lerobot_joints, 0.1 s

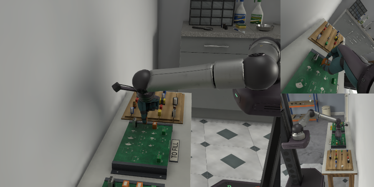R joints -74 85 -77 91 44 70 86, 498 121 52, -1 -5 -100, 1 -100 5, 11, tips 15 28 124, 16 64 125, 7 45 63, -10 42 56, -22 42 51. Torso joints 644. Base. Camera 347 1111 586, 15 -91 -39, -99 -17 -1
{"j1.pos": -74.2, "j2.pos": 84.8, "j3.pos": -76.6, "j4.pos": 91.3, "j5.pos": 44.0, "j6.pos": 69.5, "j7.pos": 86.1, "grip.pos": 12, "thumb_x.pos": 15.1, "thumb_y.pos": 27.9, "thumb_z.pos": 124.0, "index_x.pos": 15.6, "index_y.pos": 63.6, "index_z.pos": 125.1, "middle_x.pos": 6.8, "middle_y.pos": 44.9, "middle_z.pos": 62.9, "ring_x.pos": -10.4, "ring_y.pos": 42.1, "ring_z.pos": 56.3, "little_x.pos": -21.8, "little_y.pos": 41.9, "little_z.pos": 50.9, "t1.pos": 643.8, "forward.pos": 0.0, "left.pos": 0.0, "turn_left.pos": 0.0}

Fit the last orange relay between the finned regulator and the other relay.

{"j1.pos": -74.1, "j2.pos": 86.3, "j3.pos": -76.6, "j4.pos": 90.9, "j5.pos": 45.6, "j6.pos": 69.6, "j7.pos": 86.0, "grip.pos": 0, "thumb_x.pos": 16.3, "thumb_y.pos": 42.0, "thumb_z.pos": 120.2, "index_x.pos": 17.6, "index_y.pos": 49.7, "index_z.pos": 120.9, "middle_x.pos": 6.8, "middle_y.pos": 44.9, "middle_z.pos": 62.8, "ring_x.pos": -10.6, "ring_y.pos": 42.3, "ring_z.pos": 56.2, "little_x.pos": -21.4, "little_y.pos": 41.9, "little_z.pos": 50.7, "t1.pos": 646.3, "forward.pos": 0.0, "left.pos": 0.0, "turn_left.pos": 0.0}
